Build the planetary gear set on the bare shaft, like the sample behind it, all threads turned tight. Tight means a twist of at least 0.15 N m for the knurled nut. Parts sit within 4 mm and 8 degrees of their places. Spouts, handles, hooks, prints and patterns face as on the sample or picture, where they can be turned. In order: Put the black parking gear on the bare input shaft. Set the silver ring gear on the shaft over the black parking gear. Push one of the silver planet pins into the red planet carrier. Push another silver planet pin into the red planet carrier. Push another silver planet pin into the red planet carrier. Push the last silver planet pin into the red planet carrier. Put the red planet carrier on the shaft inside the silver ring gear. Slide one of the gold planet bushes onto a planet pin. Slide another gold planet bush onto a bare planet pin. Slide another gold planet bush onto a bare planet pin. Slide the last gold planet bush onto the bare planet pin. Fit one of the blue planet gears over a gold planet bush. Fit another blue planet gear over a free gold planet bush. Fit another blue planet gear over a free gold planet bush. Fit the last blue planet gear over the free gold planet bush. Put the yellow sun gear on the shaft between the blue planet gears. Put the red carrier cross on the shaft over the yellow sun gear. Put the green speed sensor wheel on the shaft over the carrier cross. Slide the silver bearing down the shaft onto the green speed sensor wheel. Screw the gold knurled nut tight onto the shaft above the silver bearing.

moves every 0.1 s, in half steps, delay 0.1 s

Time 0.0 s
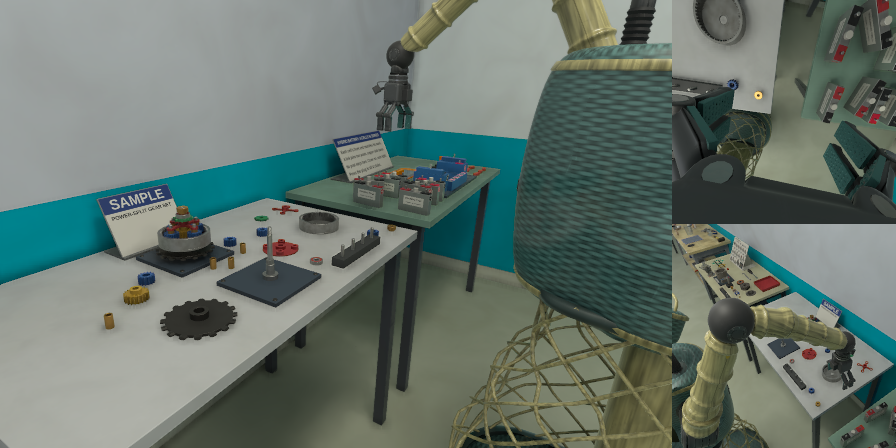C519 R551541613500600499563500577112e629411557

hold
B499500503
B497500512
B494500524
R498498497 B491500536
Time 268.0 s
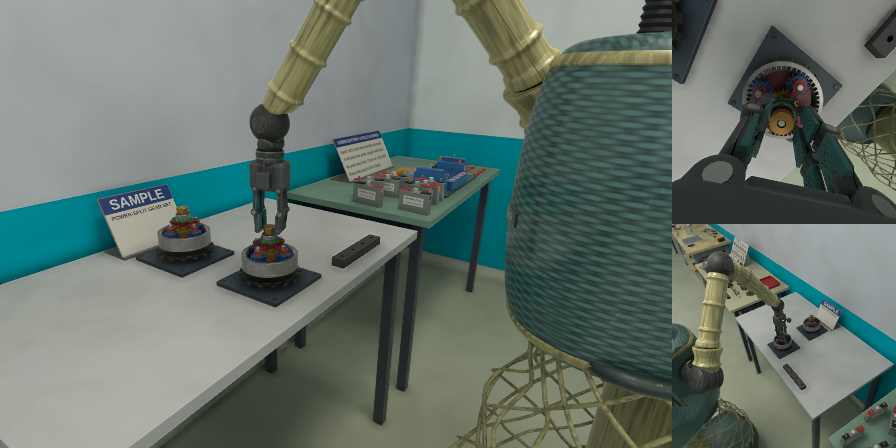C519 R466584487500600499599500484036e534429463

R500500500501398502500
R501500502502396499500
R500500500502396499500
R499500498500394500500
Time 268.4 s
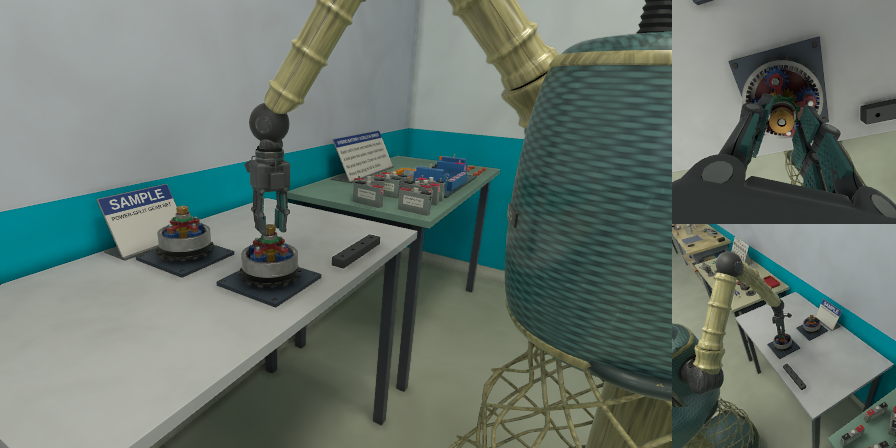C519 R466584487500600499582500557036e535428477

R500500500500396500500
R500500500501396502500
R501500497501396502500e508510585
R501498497500396500500
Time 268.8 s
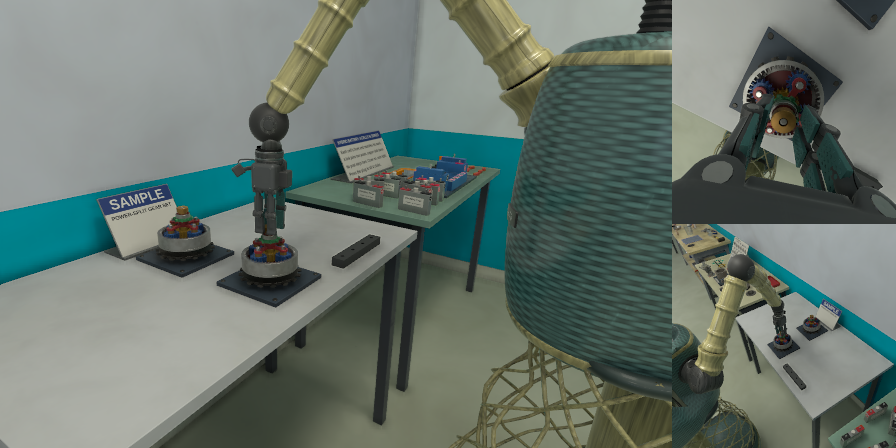C519 R466584487500600500516500599036e537428494

R501500502500396500500
R500500500501394502500
R501500497501396502500
R501500497500396500500
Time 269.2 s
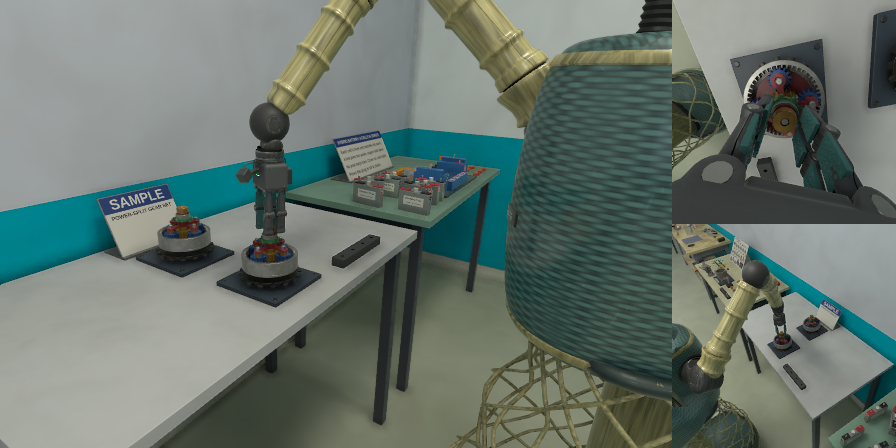C519 R466584487499600500440500580036e538432512

R500500500502396499500
R499500503501396502500
R499500498501396502500e509544579
R501498497500396500500
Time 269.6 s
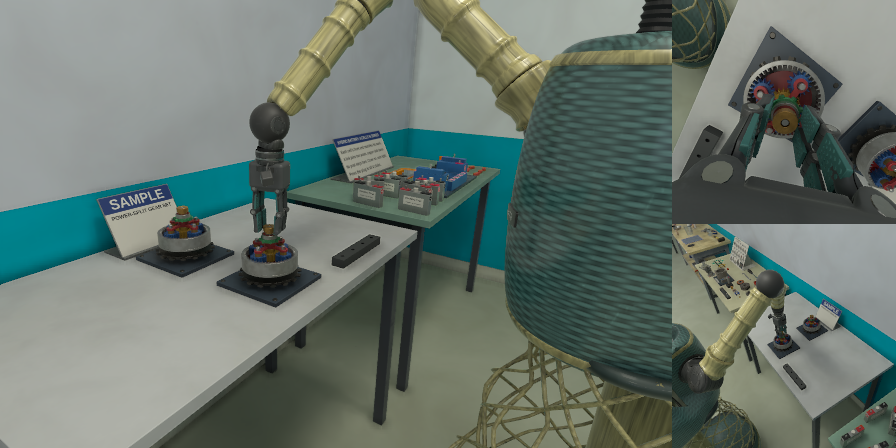C519 R466584487499600500401499513036e539440529

R502500499500396500500
R500500500501398502500
R502502499503396501500
R502500499503396501500e505548553
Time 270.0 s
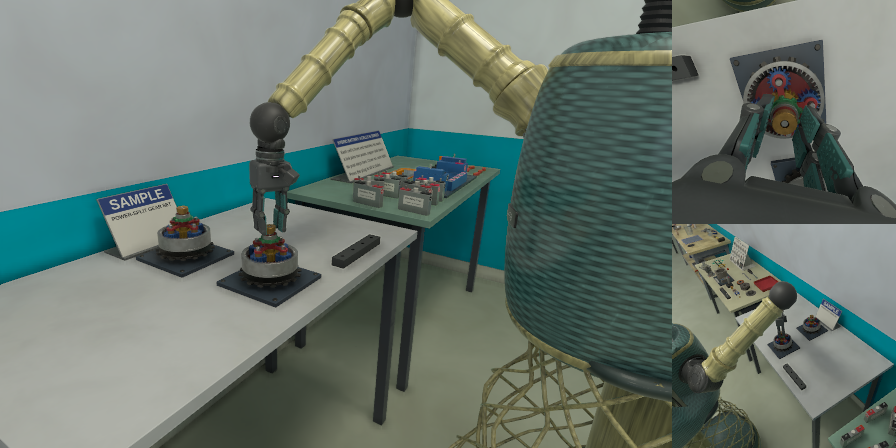C519 R466583487499600499421499439036e541450544

R500500500500396500500
R498500501500402500500
R499500498500440500500
R501500497500478500500
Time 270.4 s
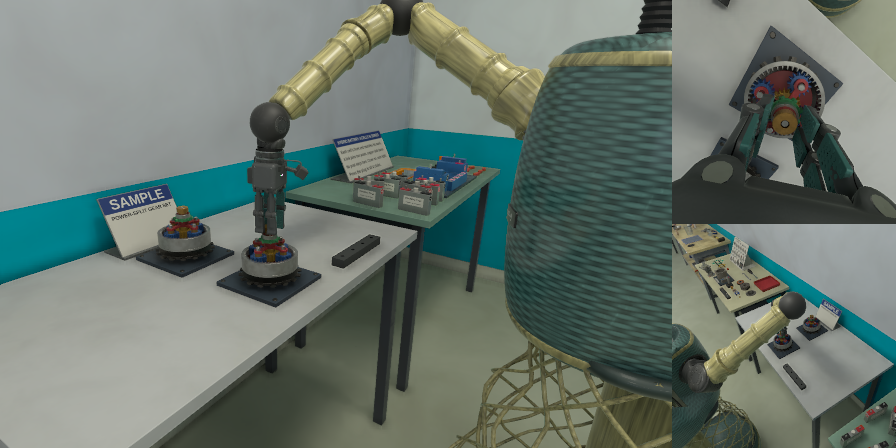C519 R466584487499600499482499402036e541459554

hold
R502500499500500500464
hold
hold
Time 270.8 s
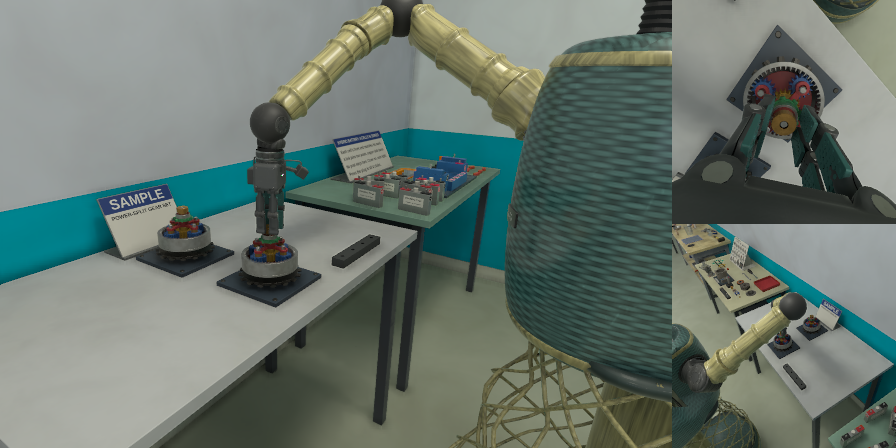C519 R466584487499600499487499401027e542460555

R502498499
hold
hold
R502498499500546500505
R502498499499590498500e498466471
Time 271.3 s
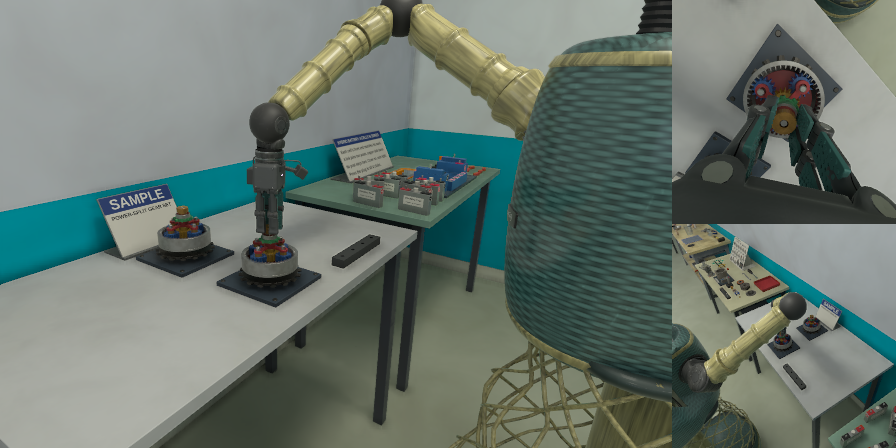C519 R466584487499600499487499401025e541460555

R502500499499606498500
R502500499498606501500
R502500499498606501500e498456452
R502500499499606498500
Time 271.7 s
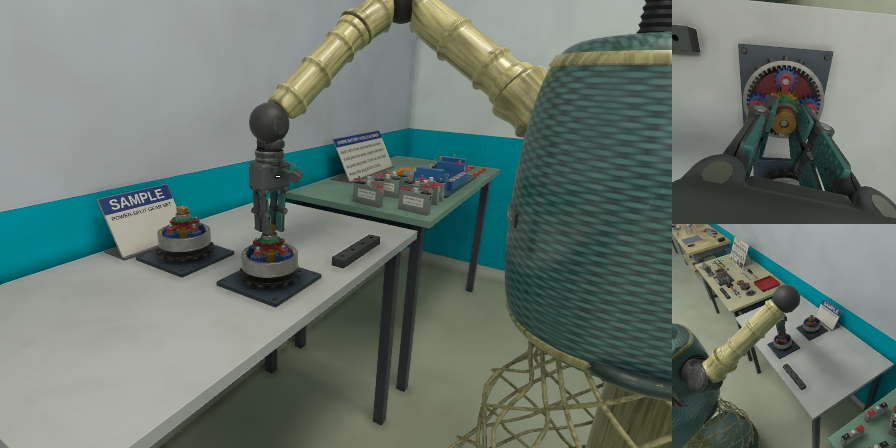C519 R466584487499600499424499435026e541451546

R503498498499606498500
R503500498499606498500
R503500498499608498500e495458430
R504500500499608498500
